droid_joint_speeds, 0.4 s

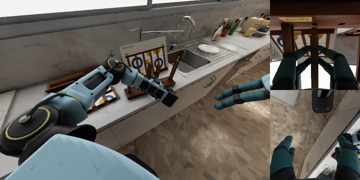R joints -37 136 68 110 -50 95 150, 380 -159 1243, 0 0 -100, 0 100 0, 112, tips 19 -66 131, 19 66 131, -19 66 131, -19 -66 131. L joints 86 16 -116 88 29 -114 38, 573 207 1031, 58 78 -25, -80 60 2, 13, tips 19 13 130, 19 -16 131, -19 -14 130, -19 12 130. Torso joints 768. Base. Head 32 49. Camera 121 40 1466, 56 35 -75, 52 -85 0

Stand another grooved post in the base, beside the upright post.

[0.00, 0.00, 0.00, 0.00, 0.00, 0.00, 0.00, 0.00, 0.000, 0.000, 0.000, 0.000, 0.000, 0.000, 0.000, 0.000, 0.000, 0.000, 0.000, 0.000, 0.00, 0.01, -0.01, 0.00, 0.00, 0.01, 0.00, 1.00, 0.000, 0.000, 0.000, 0.000, 0.000, 0.000, 0.000, 0.000, 0.000, 0.000, 0.000, 0.000, 0.000, 0.000, 0.000, 0.000, 0.00, 0.00]
